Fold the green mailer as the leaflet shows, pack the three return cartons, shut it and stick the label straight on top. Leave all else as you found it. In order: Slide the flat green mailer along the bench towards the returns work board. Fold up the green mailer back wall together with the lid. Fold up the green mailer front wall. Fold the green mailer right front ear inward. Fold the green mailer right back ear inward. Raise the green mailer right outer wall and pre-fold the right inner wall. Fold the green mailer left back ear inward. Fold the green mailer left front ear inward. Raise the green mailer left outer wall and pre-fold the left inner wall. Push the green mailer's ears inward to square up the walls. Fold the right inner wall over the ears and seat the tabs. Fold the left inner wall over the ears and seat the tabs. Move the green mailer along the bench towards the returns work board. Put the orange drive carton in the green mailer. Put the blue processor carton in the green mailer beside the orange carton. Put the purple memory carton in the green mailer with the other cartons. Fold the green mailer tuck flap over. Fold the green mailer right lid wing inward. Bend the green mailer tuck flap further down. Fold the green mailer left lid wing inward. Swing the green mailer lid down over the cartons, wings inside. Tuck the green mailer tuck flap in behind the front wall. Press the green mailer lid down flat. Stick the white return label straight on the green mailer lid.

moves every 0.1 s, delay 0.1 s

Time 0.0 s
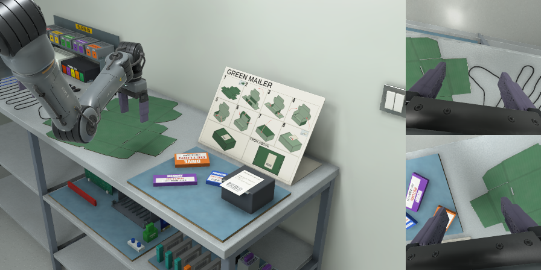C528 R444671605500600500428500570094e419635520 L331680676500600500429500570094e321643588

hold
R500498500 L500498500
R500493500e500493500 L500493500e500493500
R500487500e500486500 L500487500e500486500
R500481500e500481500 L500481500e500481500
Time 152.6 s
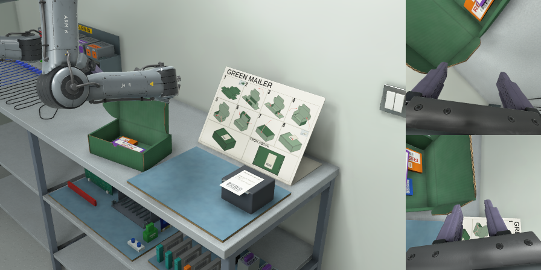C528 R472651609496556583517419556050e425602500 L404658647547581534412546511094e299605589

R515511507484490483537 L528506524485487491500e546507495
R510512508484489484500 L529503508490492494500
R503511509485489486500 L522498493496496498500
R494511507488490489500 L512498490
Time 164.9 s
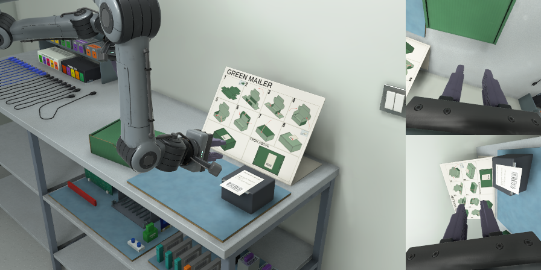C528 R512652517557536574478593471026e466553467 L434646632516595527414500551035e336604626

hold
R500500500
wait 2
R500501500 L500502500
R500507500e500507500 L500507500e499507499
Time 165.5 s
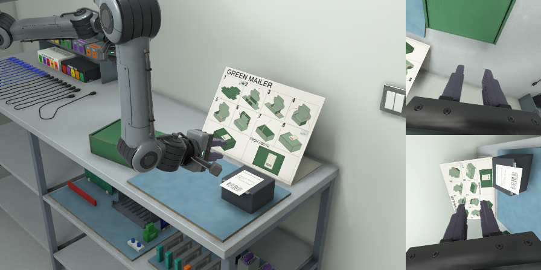C528 R512652517557536574478593471026e466553467 L434646632516595527414500551035e336604626

R500515500e501515500 L500515500e500516499
R500521500e500521500 L500521500e499521500
R500525500e497526500 L500525500e499521501
R500525500e497525500 L500525500e499520500
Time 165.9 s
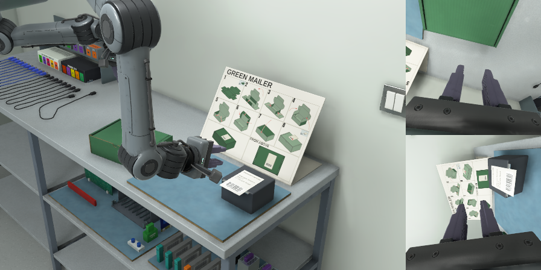C528 R512660517557536574478593471026e466562467 L434654632516595527414500551035e336612626

R499522500e499522500 L500521500e499520500
R500520500e500520500 L500520500e499520500
R500519500e501519500 L500519500e499520500
R500519500e501519500 L500519500e500520499
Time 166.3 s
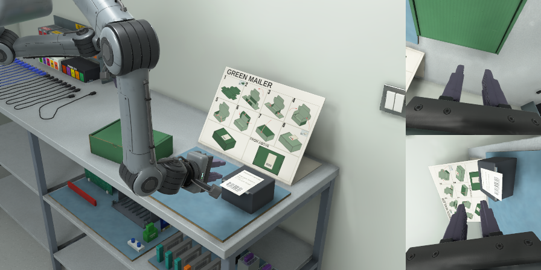C528 R512670517557536574478593471026e465572467 L434664632516595527414500551035e336621626

R500519500e501519500 L500519500e500520499
R500519500e500519500 L500519500e499520500
R500516500e503516500 L500515500e500520500
R500509500e504509500 L500509500e500515499
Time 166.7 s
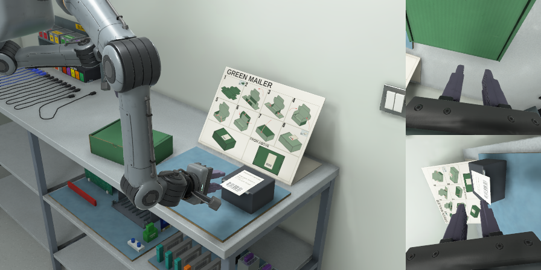C528 R512678517557536574478593471026e466580467 L434672632516595527414500551035e336630626

hold
hold
hold
hold
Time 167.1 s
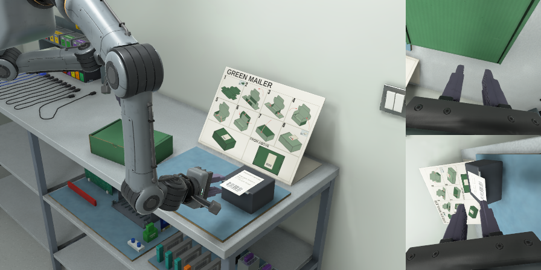C528 R512679517557536574478593471026e467580467 L434674632516595527414500551035e336632626

hold
R502506502504500497500
R505512505509500494500
R504518509512500492500
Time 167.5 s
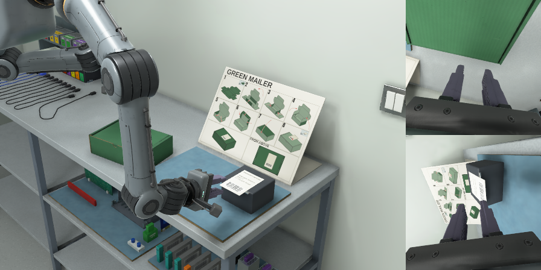C528 R513682518558529576482596477026e461589468 L434674632516595527414500551035e336632626

R506519511514500490500
R507518512513500490500
R508517511511501491500e463565555
R507514512508501494500e477547552
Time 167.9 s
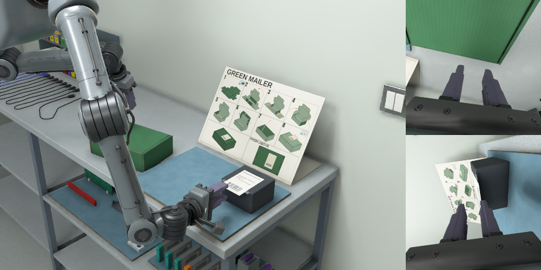C528 R517689523561504579498600496026e444618485 L434674632516595527414500551035e336632626

R506511514504501498500e494524536
R512504515
R514501514500500500500
R509501510
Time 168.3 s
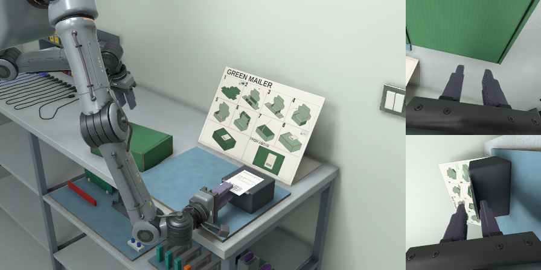C528 R521692530561500579500600500026e444624496 L434674632516595527414500551035e336632626

hold
hold
R499500499500500500474
hold
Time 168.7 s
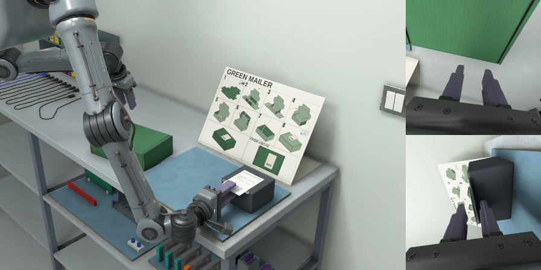C528 R522692531561500579500600500026e444624496 L434674632516595527414500551035e336632626

R500500500
hold
hold
hold
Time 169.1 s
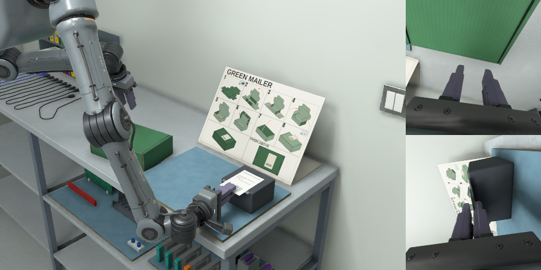C528 R522692531561500579500600500000e444624496 L434674632516595527414500551035e336632626

hold
hold
R495495493
R490490486
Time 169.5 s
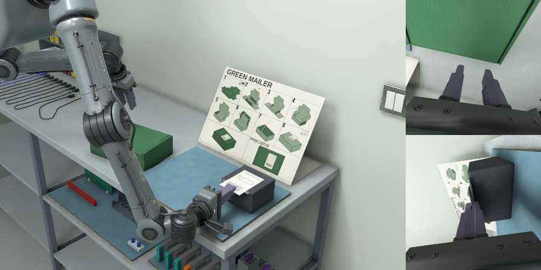C528 R522691530561500579500600500000e444624495 L434674633516595528414500551035e336632626

R484485478e494482466
R482480479500499500500e494476460
R477478486500497500500e495471460
R471479497500493500500e496471464
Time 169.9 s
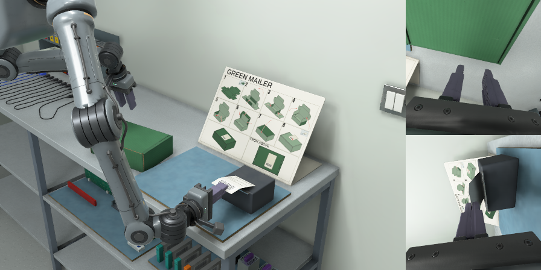C528 R513683522560500580499600500000e441613478 L434674632516595527414500551035e336632626

R466487514500489500500e500477476
R465495529499486500500
R464499537499485500500
R465501537500485500500
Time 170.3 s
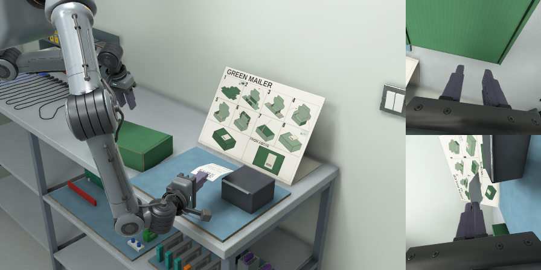C528 R498680533544502590499600499000e444605471 L434674632516595527414500551035e336632626

R465502536500485500500
R465501536499486500500
R466500535499488500500
R466501535499490500500
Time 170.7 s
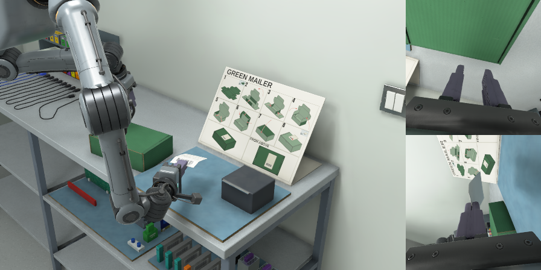C528 R483680549525502597500600498000e451602472 L434674632516595527414500551035e336632626

R466501536499492500500
R467501535500494500500
R469501534
R468501535499499501500
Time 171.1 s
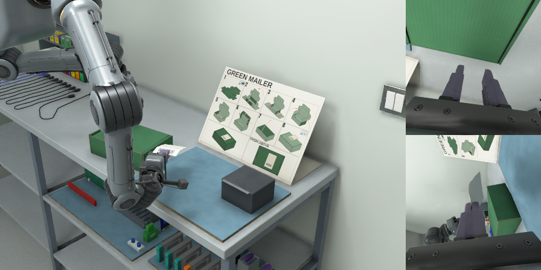C528 R469681566517502599500600498000e455604475 L434674632516595527414500551035e336632626

R469501534499501501500
R470501534500503500500
R469501534500506500500
R470500534500508500500
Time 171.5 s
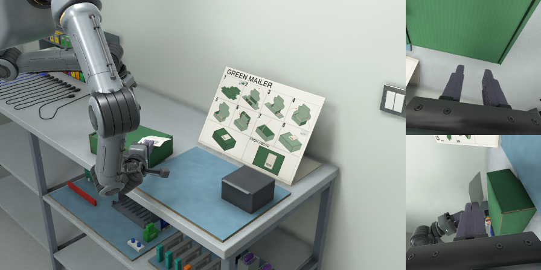C528 R455681581522503598499600497000e451610479 L434674632516595527414500551035e336632626

R471500534499509500500
R472500534500509500500
R471501533500510500500
R472501532500510500500
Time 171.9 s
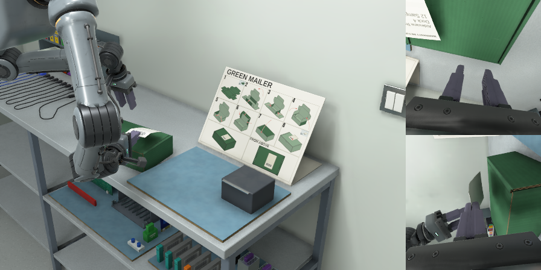C528 R443681597536503593499600497000e437621486 L434674632516595527414500551035e336632626

R476500527500508500500
R483500520500506500500
R491500510
R497501503
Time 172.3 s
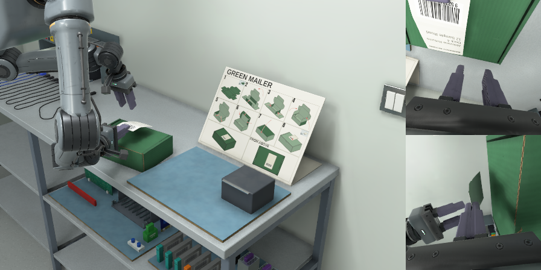C528 R435681606544503590498600497000e427627494 L434674633516595527414499551035e336632626

R500500500
hold
hold
hold
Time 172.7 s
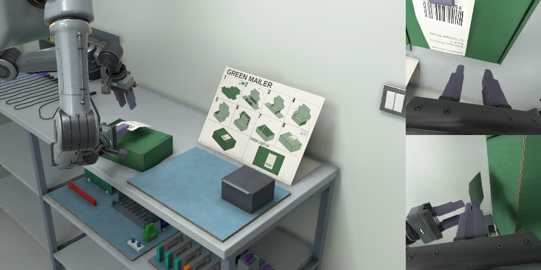C528 R435681606544503590498600497000e427627494 L434674632516595527414500551035e336632626

R502507501500501500500 L508506495
R504513502 L517513489
R504514502 L523517485500500499500
R504513501 L525520484
